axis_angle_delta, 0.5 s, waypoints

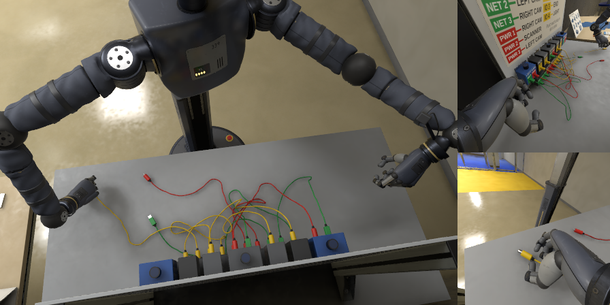R 112 -556 31, -40 -16 -90, -37 93 0, 13, tips 17 27 106, 18 67 107, 6 44 74, -10 40 66, -21 39 59. L 620 291 297, -41 -25 -88, -52 86 0, 16, tips 17 -25 106, 17 -69 107, 7 -44 74, -10 -40 66, -22 -40 59. Base. Camera 666 -243 1108, -35 21 -91, 49 87 1

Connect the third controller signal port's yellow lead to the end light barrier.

right position: -1.7 0.5 -3.2; rotation: 0.02 -0.05 -1.00 3.2; gripper: 1.3; thumb: 0.0 0.0 0.0; index: 0.0 0.0 0.0; middle: 0.0 0.0 -0.1; ring: 0.0 0.0 -0.1; little: 0.0 0.0 0.0
left position: -0.1 0.1 -0.1; gripper: 1.6; thumb: 0.0 0.0 0.0; index: 0.0 0.0 0.0; middle: 0.0 0.0 0.0; ring: 0.0 0.0 0.0; little: 0.0 0.0 -0.1
